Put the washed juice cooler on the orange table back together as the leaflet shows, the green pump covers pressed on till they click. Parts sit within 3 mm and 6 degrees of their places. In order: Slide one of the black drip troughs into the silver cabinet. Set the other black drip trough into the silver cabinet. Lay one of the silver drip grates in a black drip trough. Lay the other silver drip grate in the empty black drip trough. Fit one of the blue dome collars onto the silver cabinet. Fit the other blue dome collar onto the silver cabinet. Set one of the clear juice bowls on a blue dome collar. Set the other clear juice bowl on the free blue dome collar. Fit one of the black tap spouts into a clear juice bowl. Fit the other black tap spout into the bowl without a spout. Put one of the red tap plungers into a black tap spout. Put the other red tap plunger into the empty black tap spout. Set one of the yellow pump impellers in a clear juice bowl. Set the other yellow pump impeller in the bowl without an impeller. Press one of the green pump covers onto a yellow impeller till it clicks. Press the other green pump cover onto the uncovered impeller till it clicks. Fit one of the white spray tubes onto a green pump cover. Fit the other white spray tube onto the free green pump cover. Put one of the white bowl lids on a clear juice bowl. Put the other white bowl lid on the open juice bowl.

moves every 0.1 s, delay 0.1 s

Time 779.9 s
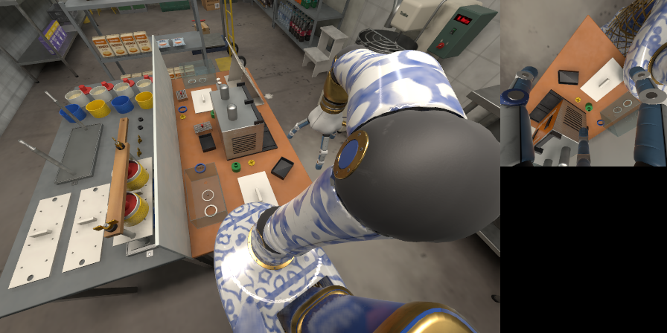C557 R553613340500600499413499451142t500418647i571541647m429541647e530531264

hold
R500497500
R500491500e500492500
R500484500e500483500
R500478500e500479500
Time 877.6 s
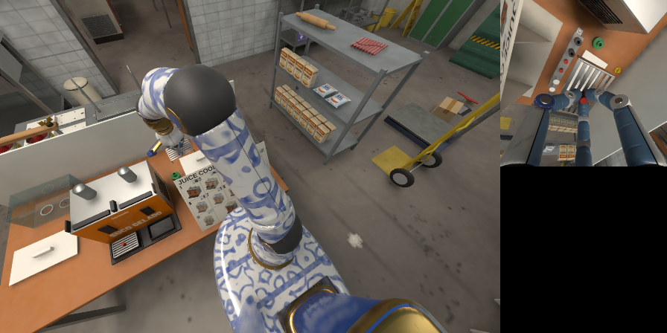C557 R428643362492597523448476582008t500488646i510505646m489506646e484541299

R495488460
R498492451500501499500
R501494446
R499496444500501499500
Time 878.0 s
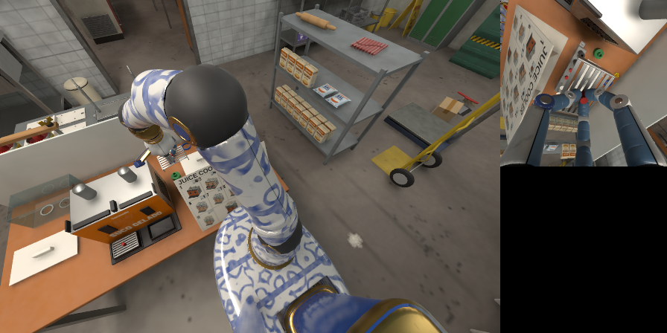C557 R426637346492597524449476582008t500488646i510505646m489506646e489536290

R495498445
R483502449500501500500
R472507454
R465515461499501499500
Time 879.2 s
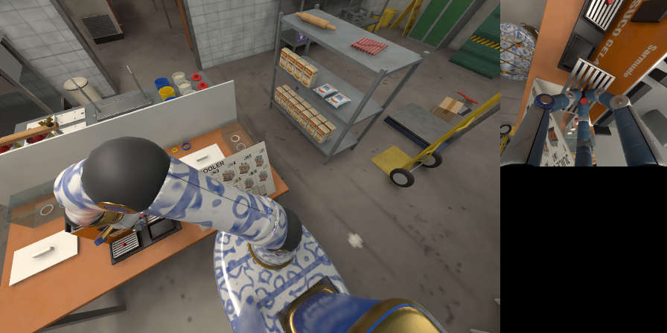C557 R401668299496596526452475584008t500488646i510506646m489506646e462552276

R499540498
R500530499
R501520501
R501510501
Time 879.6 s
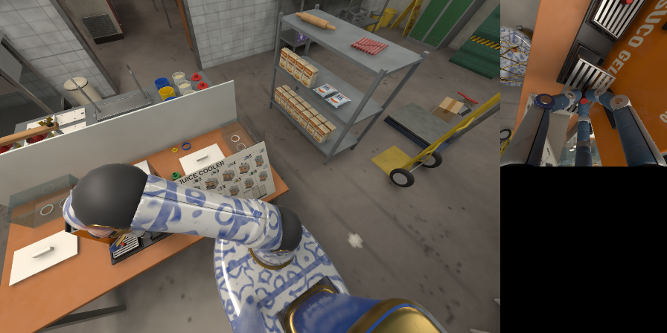C557 R400686297496596526453475585008t500488646i509506646m488506647e452562273

R500503500500500500500
hold
hold
R499508504501499500500
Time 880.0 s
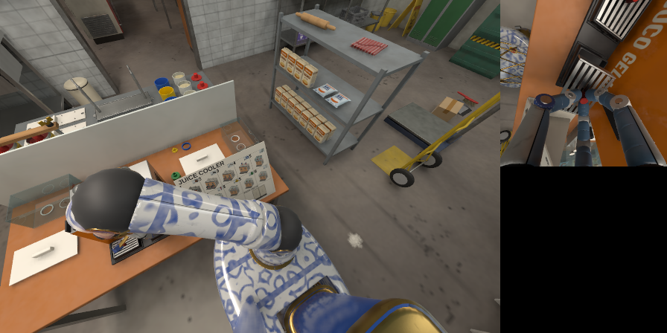C557 R400689297496596526453475585008t500488646i509506646m488506647e451564273

R497517507503497500500
R495520508503497500500i489494494m511493494
R496518508502498500500
R498513505
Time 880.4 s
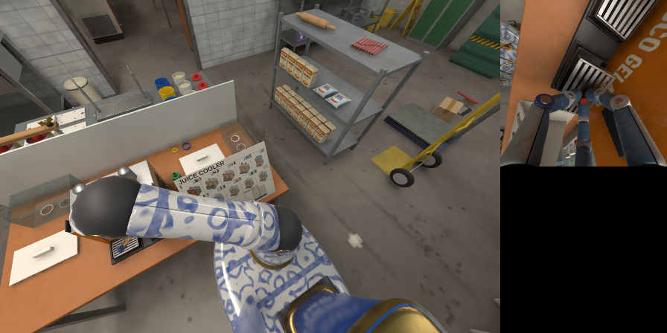C557 R399695300496596529451473583008t500488646i509506646m488506647e448569272

R500509502501499500500
R500506500
R500505499
R499503499
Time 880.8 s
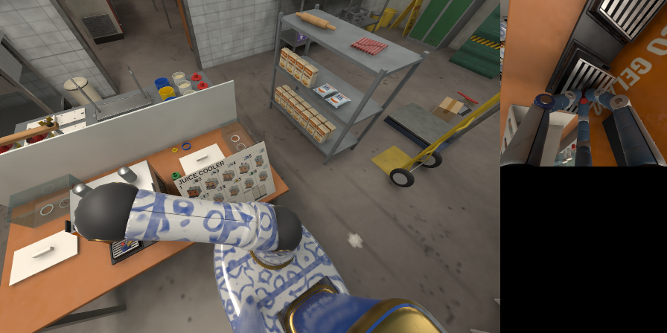C557 R398700301496595530449472582008t500488646i509506646m489506647e445573272

R498501499500500501500
R500502500498500504500
R503503501496500507500
R504501500496500506500i490494494m512494493
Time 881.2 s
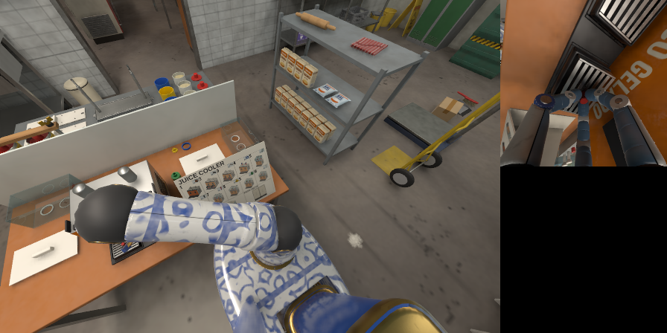C557 R398702301493595529450471582008t500488646i509506646m489506647e445573272

R504500498
R502501499497500499500
R499502501495500497500
R498502503494500496500
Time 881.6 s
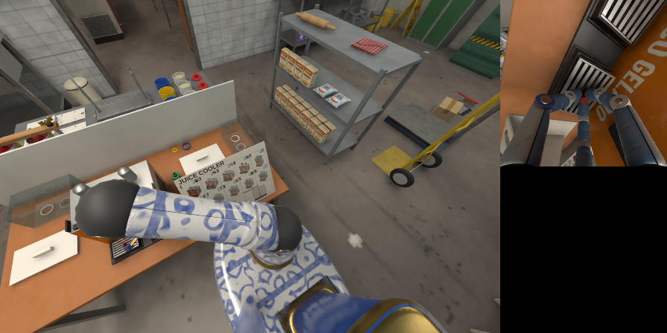C557 R399702301489596525452473583008t500488646i510506646m489506646e446572274

R499502503494499497500
R499505502496500498500
R500508502
R500510501
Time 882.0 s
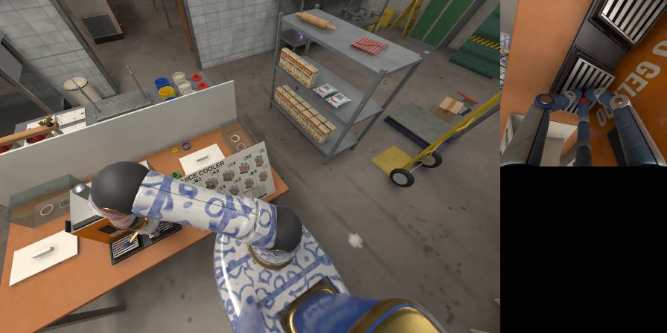C557 R398704301493598517450482585008t500488646i510506646m489506646e445573283

R500509501
R500505500
R500501500
hold
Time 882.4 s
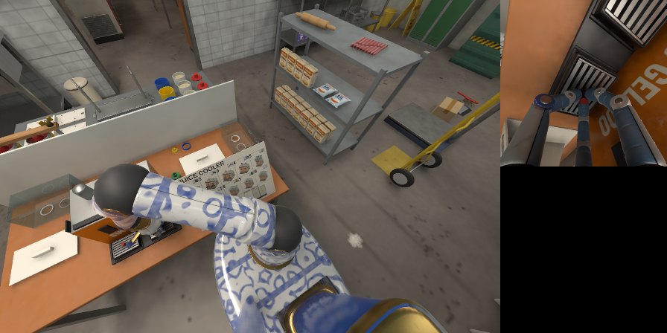C557 R398708301494598517451482585008t500488646i510506646m489506646e444576283

hold
Rt500504498i494497497m506497497
Rt500501500i499500500m501500500
Rt500499500i501500500m499500500
Rt500498500i501501500m499501500
Rt500497500i502501500m498501500
Rt500497500i502501500
Rt500493501i505503500m496502500
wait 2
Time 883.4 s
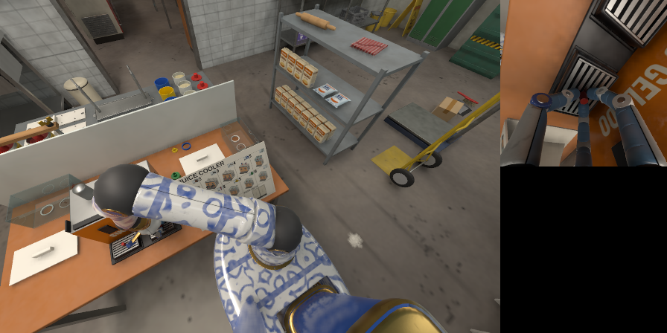C557 R398708302494598517451482585016t500484646i513508647m486508647e444576283

hold
hold
Rt500497501
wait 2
R500489500t500491501i505503500m496503500
R500475499t500483501i510505500m491506500
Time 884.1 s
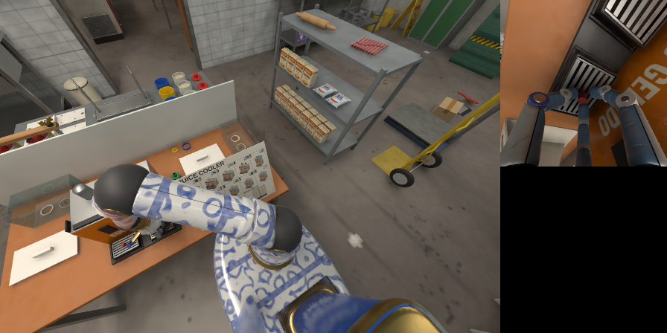C557 R398708302494598517451482585022t500481646i517510647m483510647e444576283

R501462499499499499500t500484500i514508500m487508500
R500452500t500485500i515509500m484509500
R500446501t500489500i513508500m486507500
R500443500499499499500
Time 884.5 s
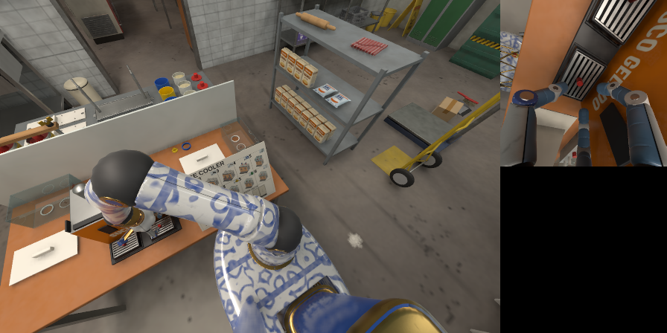C557 R398692301494598516450483585054t500462647i530517647m471517647e451565285

R500441500
R500441501499499499500
R502441506499499499500
R506444514499499498500
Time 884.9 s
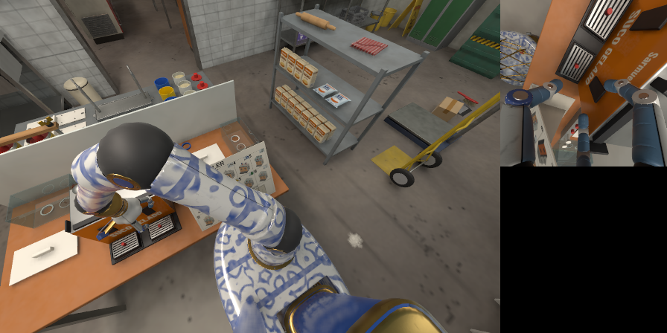C557 R398667301494599515448484584071t500456647i537522647m462521647e463551285

R513453526499498498500
R519464538
R523478547499499499500
R525489552499499499500
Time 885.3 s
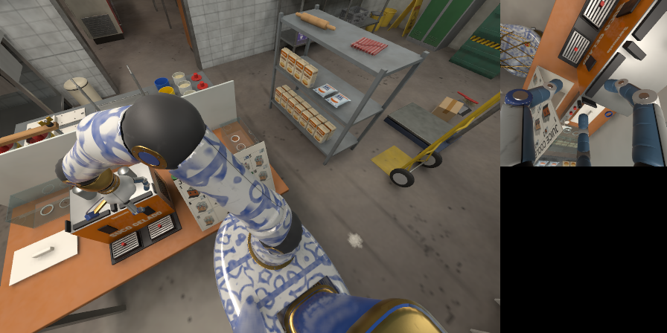C557 R404646312495599514446486583072t500456647i538522647m462521647e476543289

R526497553499499499500
R527499553500499499500
R527500553500499499500
R527500553500499499500
